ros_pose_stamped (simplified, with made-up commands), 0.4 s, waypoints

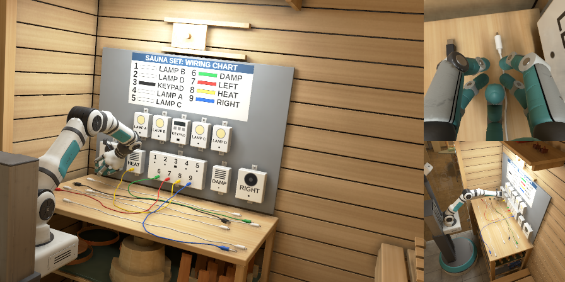R 735 229 61, 9 66 -75, 50 -68 -54, 25, tips 0 -24 147, 24 -8 147, 10 13 146, 13 -17 93, -15 -5 146. Base. Camera -893 -927 609, 92 35 -17, 37 -92 11
pose: {position: {x: 0.7355, y: 0.2294, z: 0.0614}, orientation: {x: -0.906, y: -0.230, z: -0.135, w: 0.330}}
gripper: {position: 0.0247}
thumb: {thumb_x: 0.0000, thumb_y: -0.0241, thumb_z: 0.1467}
index: {index_x: 0.0239, index_y: -0.0081, index_z: 0.1470}
middle: {middle_x: 0.0096, middle_y: 0.0129, middle_z: 0.1463}
ring: {ring_x: 0.0126, ring_y: -0.0167, ring_z: 0.0935}
little: {little_x: -0.0155, little_y: -0.0054, little_z: 0.1462}
base: {forward: 0.0000, left: 0.0000, turn_left: 0.000}

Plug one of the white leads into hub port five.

pose: {position: {x: 0.7495, y: 0.2782, z: 0.0342}, orientation: {x: -0.898, y: -0.255, z: -0.126, w: 0.336}}
gripper: {position: 0.0246}
thumb: {thumb_x: 0.0000, thumb_y: -0.0250, thumb_z: 0.1475}
index: {index_x: 0.0241, index_y: -0.0078, index_z: 0.1473}
middle: {middle_x: 0.0094, middle_y: 0.0129, middle_z: 0.1463}
ring: {ring_x: 0.0126, ring_y: -0.0166, ring_z: 0.0938}
little: {little_x: -0.0162, little_y: -0.0059, little_z: 0.1458}
base: {forward: 0.0001, left: 0.0000, turn_left: 0.000}
